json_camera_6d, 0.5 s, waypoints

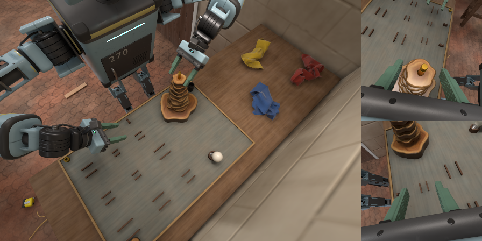R -234 42 640, 54 -8 84, 58 75 -31, 50. L -6 -170 663, -52 74 42, -72 -65 25, 70. Base. Camera 794, 4 -41 -91
{"right": {"position": [-0.234, 0.042, 0.640], "rotation": [0.605, -0.655, -0.454, 0.582, 0.752, -0.310], "gripper": 0.050}, "left": {"position": [-0.006, -0.170, 0.663], "rotation": [-0.461, 0.169, -0.871, -0.718, -0.648, 0.255], "gripper": 0.070}, "base": [0.000, 0.000, 0.000]}

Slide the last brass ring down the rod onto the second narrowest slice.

{"right": {"position": [-0.342, 0.085, 0.661], "rotation": [0.267, -0.897, -0.353, 0.941, 0.321, -0.103], "gripper": 0.050}, "left": {"position": [0.053, -0.217, 0.670], "rotation": [-0.435, 0.195, -0.879, -0.751, -0.617, 0.235], "gripper": 0.070}, "base": [0.000, 0.000, 0.000]}
